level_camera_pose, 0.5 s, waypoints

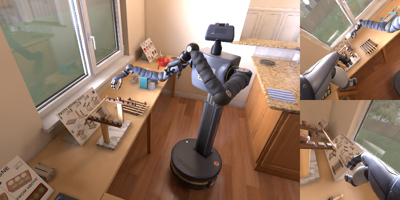R -298 813 1390, -18 90 -40, -86 -34 -38, 21, tips 15 29 124, 24 64 125, 6 65 125, -10 40 66, -21 39 60. L 156 526 1062, 0 100 0, 88 0 -47, 45, tips 15 -17 124, 24 -77 125, 6 -77 125, -10 -40 66, -21 -39 59. Base. Camera 1059, 0 56 83, 100 0 0
R426703597482590460414466462021t500500500i500500500m500500500r500500500l500500500 L539632515500600500588500453045t500500500i500500500m500500500r500500500l500500500 B500500500

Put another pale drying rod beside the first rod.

R456732620487593465449463422021r500500499l501500499 L539632515500600500588500453046t500501500i500499501
